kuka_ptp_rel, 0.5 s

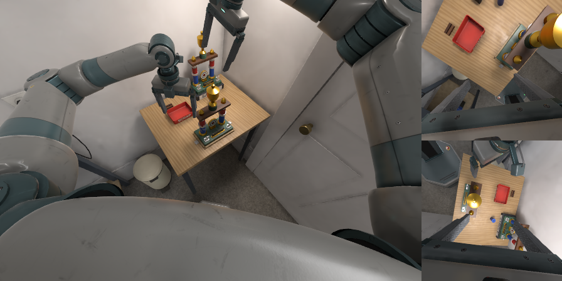R joints 97 7 -80 72 95 -86 -74, 688 93 419, 9 26 -96, 63 73 26, 128. L joints 71 46 -70 119 82 -102 70, 523 225 247, 0 0 -100, 0 -100 0, 128. Torso joints 819. Base. Camera 124 13 728, 50 9 -86, 17 -99 0

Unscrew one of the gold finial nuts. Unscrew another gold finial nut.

R: PTP_REL {A1 -2.57, A2 -1.35, A3 -5.24, A4 -1.59, A5 -0.28, A6 -5.73, A7 1.77}
R: GRIP(88.0)
L: PTP_REL {A1 6.82, A2 -9.76, A3 -5.56, A4 -7.72, A5 1.98, A6 1.35, A7 -28.78}
L: GRIP(49.6)
